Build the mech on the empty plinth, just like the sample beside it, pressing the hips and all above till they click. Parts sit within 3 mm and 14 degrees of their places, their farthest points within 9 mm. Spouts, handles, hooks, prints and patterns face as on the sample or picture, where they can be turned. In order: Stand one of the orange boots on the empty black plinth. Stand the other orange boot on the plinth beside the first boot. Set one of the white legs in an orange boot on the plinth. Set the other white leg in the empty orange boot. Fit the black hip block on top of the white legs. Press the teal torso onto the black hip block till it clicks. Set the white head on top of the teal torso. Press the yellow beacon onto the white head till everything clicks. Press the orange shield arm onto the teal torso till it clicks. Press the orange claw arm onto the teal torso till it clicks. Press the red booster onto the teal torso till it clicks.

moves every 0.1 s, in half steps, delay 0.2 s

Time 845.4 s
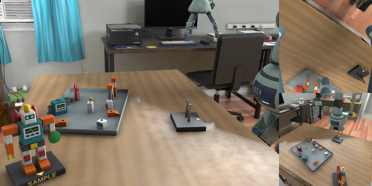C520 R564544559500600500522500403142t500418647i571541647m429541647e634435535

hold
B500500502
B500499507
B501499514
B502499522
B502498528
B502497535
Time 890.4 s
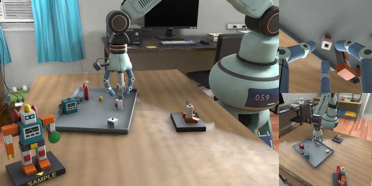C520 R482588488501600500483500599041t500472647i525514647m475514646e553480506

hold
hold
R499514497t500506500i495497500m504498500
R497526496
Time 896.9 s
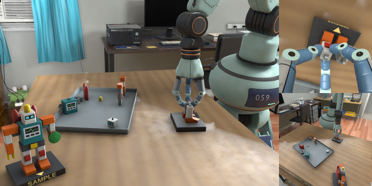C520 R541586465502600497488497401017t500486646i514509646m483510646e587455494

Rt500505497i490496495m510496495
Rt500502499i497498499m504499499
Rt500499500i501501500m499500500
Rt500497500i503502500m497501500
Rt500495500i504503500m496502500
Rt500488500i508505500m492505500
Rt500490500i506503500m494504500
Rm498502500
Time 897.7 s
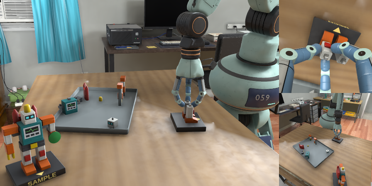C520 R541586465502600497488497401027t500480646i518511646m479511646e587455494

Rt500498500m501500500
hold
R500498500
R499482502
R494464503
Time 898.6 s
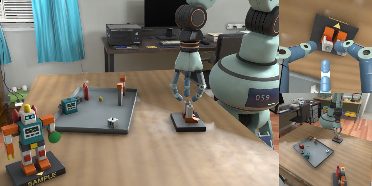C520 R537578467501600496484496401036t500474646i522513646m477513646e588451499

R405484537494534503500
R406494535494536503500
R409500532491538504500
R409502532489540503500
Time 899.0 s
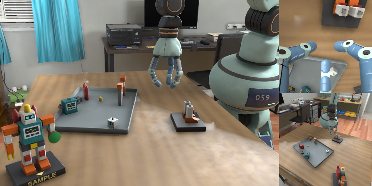C520 R518572474498600491461491408036t500474646i522513646m477513646e580454504

R411504533489542503500
R410504535487542502500
R411502533487542502500
R411502533488542500500
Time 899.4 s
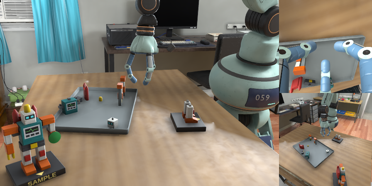C520 R498572481493599484435484425036t500474646i522513646m477513646e569460509

R411504533487542499500
R411504533485542499500
R411504533485540499500
R410506535485538499500
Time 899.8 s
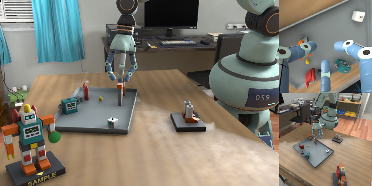C520 R479572489488597478415478451036t500474646i522513646m477513646e558468515

R411510533485538499500
R408516534486538497500
R409528532486534497500
R412540532486530497500
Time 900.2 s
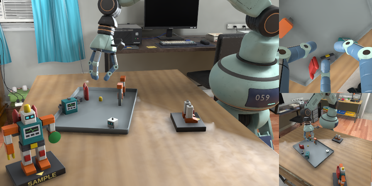C520 R459574496483594471405477481036t500474646i522513646m477513646e547482522

R428556527488526498500
R448566519491522500500
R472556510495512502500
R487540502497506501500
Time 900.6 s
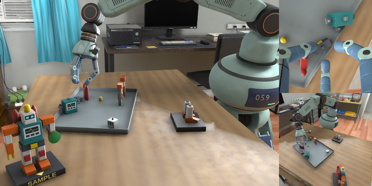C520 R442584502480592467402480504036t500474646i522513646m477513646e537503528

R496522500
R500508500
hold
hold
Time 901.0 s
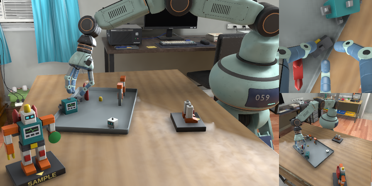C520 R439591503478591466402480509036t500474646i522513646m477513646e536509529

Ri509505500
hold
Ri509505500
Ri507504500
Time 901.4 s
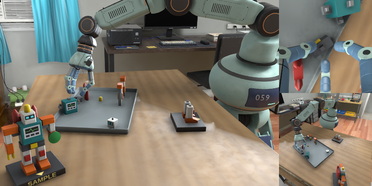C520 R439591503478591466402480509039t500474646i525515647m477513646e536508529

Ri504502500
hold
hold
hold
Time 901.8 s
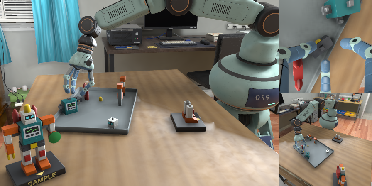C520 R439591503478591466402480509045t500474646i534520647m477513646e536508529

hold
R502516501
R504530502500502500500
R504530502
R502520501
R500510500
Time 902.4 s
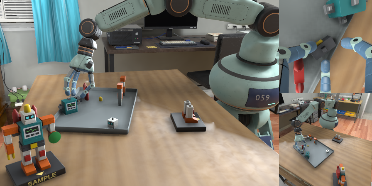C520 R440595503478591466403480509045t500474646i534520647m477513646e536510528

hold
hold
Rt500507500m506496500
hold
hold
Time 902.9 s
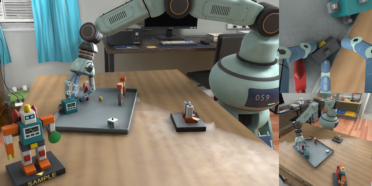C520 R440597503478591466403480509045t500474646i534520647m478513646e536511528

Rt500504500m504498500
Rt500506500m506496499
Rt500507499m507494498
R500502500t500508498m508491497
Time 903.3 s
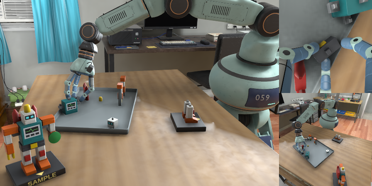C520 R440597503478591466403480509039t500479647i534520647m482512647e536511528

Rt500508497m509489495
Rt500508496m508487494
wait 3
R500482500
R501462498
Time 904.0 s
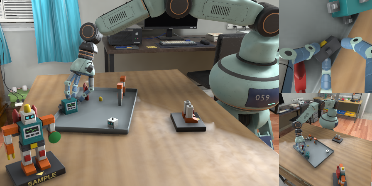C520 R440597504478591466403480509037t500481647i534520647m483512648e536511529

R507436495500498500500
R520418493500496500500
R548420483501492498500
R574434472501488498500
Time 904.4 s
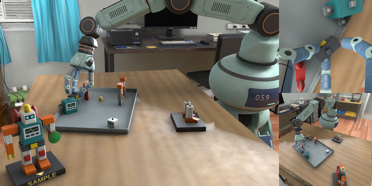C520 R441587503478591466402479508037t500480647i534520647m483511648e538500528

R591454463501484498500
R600474459503482499500
R602488460503480499500
R601496462501480498500
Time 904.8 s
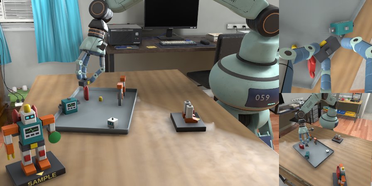C520 R458575496481592464402480499037t500480647i534520647m483511648e549477522

R602500460502480496500
R600500459502478496500
R600500459501478498500
R602502460498478499500
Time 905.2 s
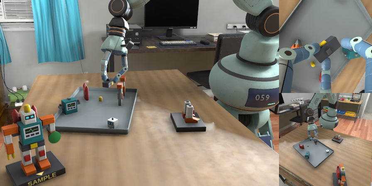C520 R480574488487592463403480485037t500480647i534520647m483511648e560465517

R601502462498478499500
R599502461499478497500
R599502461499480497500
R602502460498482499500
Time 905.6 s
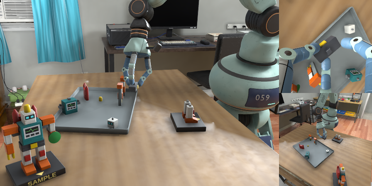C520 R502574479493592461407480469037t500480647i534520647m483511648e571457512

R602502460498482499500
R599504461498484499500
R593506464500486500500
R585508467501488498500
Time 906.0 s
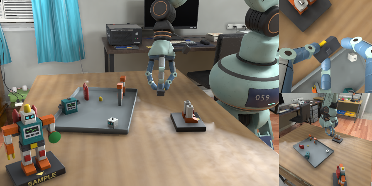C520 R524575470498592460412479457037t500480647i534520647m483511648e582451508

R561512476
R537514486498498499500
R517510494498498499500
hold
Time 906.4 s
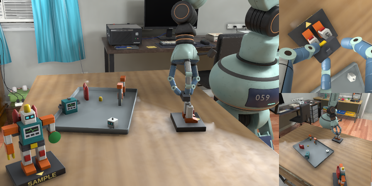C520 R540577464501592460415479451037t500480647i534520647m483511648e588449505

hold
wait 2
R498500499
R499504497
R499508497
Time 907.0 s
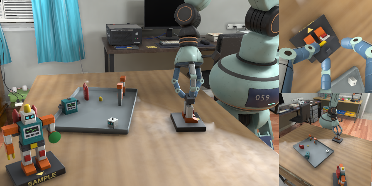C520 R541578463501591459415479451037t500480647i534520647m483511648e588449505

R500510500
R499512502
R500512500
R500512500
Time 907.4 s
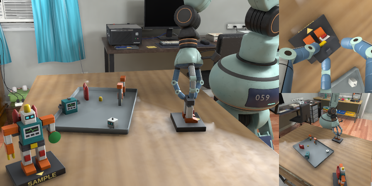C520 R541579463502591459415479451037t500480647i534520647m483511647e586450504

R500512500
R500498500t500500499m500496499
Rm500494499
Rm500491498
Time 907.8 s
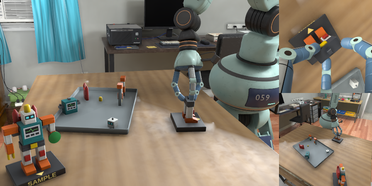C520 R541581463502591459415479451036t500481647i534520647m484512647e586450504

R500502500t500503499m502490497
Rt500505500m503489497
Rt500507499m505489496
Rt500504499m504494498
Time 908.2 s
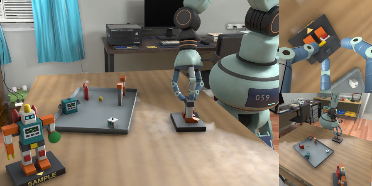C520 R541580463501591459415479451038t500479647i534520647m482510647e586451504

Rt500500499m501499500
Rt500497499i502501500m498501500
Rt500495499i504502500m496501500
Rt500488500i507504500m489505500
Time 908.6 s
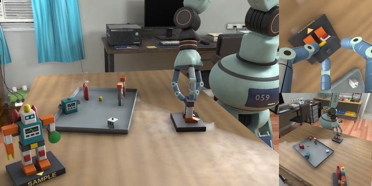C520 R541580463502591459415479451039t500478647i534520647m482512647e586451504

Rt500478500i515509500m477512499
Ri510506500m481511499
Rt500488500i504502500m488507499
Ri496498500m497502500
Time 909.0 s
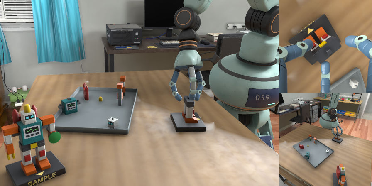C520 R541580463502591459415480451074t500459647i546526647m465521647e586451504

Ri493496500
Ri493496500
hold
R498494499
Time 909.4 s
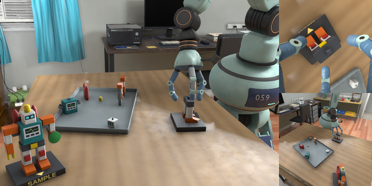C520 R541580463502591459415480451075t500455647i541524647m461523647e586451504

R497478501
R485464503
R457458508501500503500
R428464515504500505500
